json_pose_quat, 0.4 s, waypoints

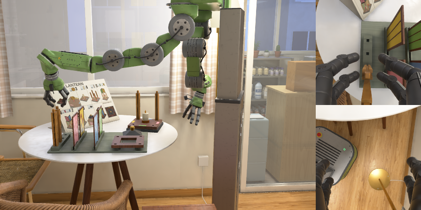R 158 -363 767, 30 18 -94, 52 -86 0, 126, tips 18 -74 147, 18 74 147, -18 74 147, -18 -74 147. L 703 230 961, 14 -42 -90, -95 -32 0, 31, tips 18 23 147, 18 -23 147, -18 -23 146, -18 24 146. Base. Camera -265 1619 1295, 30 -93 -21, -95 -30 0
{"right": {"position": [0.158, -0.363, 0.767], "rotation": [0.046, -0.948, -0.265, -0.169], "gripper": 0.126, "thumb": [0.018, -0.074, 0.147], "index": [0.018, 0.074, 0.147], "middle": [-0.018, 0.074, 0.147], "ring": [-0.018, -0.074, 0.147]}, "left": {"position": [0.703, 0.230, 0.961], "rotation": [0.132, 0.791, -0.568, 0.181], "gripper": 0.031, "thumb": [0.018, 0.023, 0.147], "index": [0.018, -0.023, 0.147], "middle": [-0.018, -0.023, 0.146], "ring": [-0.018, 0.024, 0.146]}, "base": [0.000, 0.000, 0.000]}

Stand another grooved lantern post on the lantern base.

{"right": {"rotation": [0.045, -0.949, -0.264, -0.169]}, "left": {"position": [0.704, 0.231, 0.933], "rotation": [0.132, 0.791, -0.569, 0.182], "thumb": [0.018, 0.024, 0.147], "index": [0.018, -0.024, 0.147], "middle": [-0.018, -0.024, 0.146], "ring": [-0.018, 0.024, 0.147]}}
